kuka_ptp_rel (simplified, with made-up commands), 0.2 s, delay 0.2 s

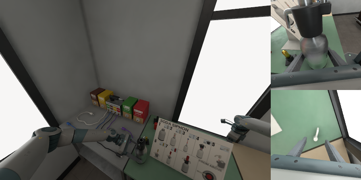R joints 69 69 -99 58 -83 64 -40, 516 -736 55, -5 -3 -100, 46 -89 0, 74. L joints 64 27 -107 87 -36 34 -98, 488 -65 58, -27 -82 -50, -95 31 0, 85. Torso joints 825. Base. Camera 147 -7 776, 87 -4 -49, -5 -100 0

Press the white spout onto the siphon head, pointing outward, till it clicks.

R: PTP_REL {A1 -2.15, A2 -1.16, A3 0.21, A4 -1.76, A5 1.13, A6 -2.11, A7 1.42}
R: GRIP(47.8)
L: GRIP(74.5)
